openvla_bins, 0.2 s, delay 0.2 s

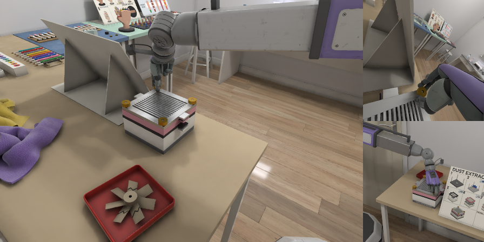R -81 -120 743, -5 82 57, -15 -57 80, 17, tips 14 31 122, 24 61 123, 6 64 123, -8 29 69, -16 30 59. Base. Camera 1216, 5 -81 -58

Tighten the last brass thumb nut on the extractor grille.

128 128 128 129 128 129 5 128 128 128 128 128 128 128 128 128 128 128 127 128 128 128 128 128 128
